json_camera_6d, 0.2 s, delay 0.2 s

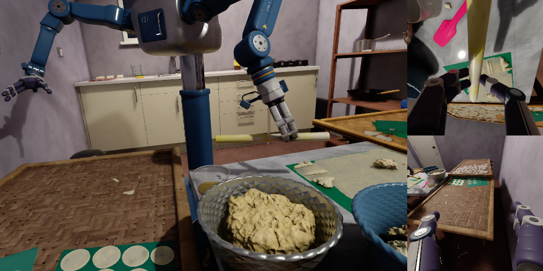R -712 -171 967, 38 58 -72, -92 19 -34, 126, tips 0 -75 146, 12 74 147, -12 74 147. L 221 -6 620, 42 90 7, 19 -17 97, 14, tips 0 15 145, 12 -17 146, -12 -15 146. Camera 321, -6 -96 -29
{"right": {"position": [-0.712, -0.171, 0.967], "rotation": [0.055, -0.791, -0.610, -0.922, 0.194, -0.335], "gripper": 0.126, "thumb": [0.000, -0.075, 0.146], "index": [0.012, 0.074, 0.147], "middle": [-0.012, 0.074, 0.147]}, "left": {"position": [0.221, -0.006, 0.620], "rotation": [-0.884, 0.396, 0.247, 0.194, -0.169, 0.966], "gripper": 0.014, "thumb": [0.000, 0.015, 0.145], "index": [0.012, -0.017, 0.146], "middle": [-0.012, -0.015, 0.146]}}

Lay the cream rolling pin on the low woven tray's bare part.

{"right": {"position": [-0.712, -0.171, 0.967], "rotation": [0.055, -0.791, -0.609, -0.922, 0.194, -0.335], "gripper": 0.126, "thumb": [0.000, -0.075, 0.146], "index": [0.012, 0.074, 0.147], "middle": [-0.012, 0.074, 0.147]}, "left": {"position": [0.118, -0.019, 0.626], "rotation": [-0.847, 0.336, 0.412, 0.379, -0.162, 0.911], "gripper": 0.000, "thumb": [0.000, -0.002, 0.137], "index": [0.012, -0.001, 0.140], "middle": [-0.012, -0.001, 0.141]}}
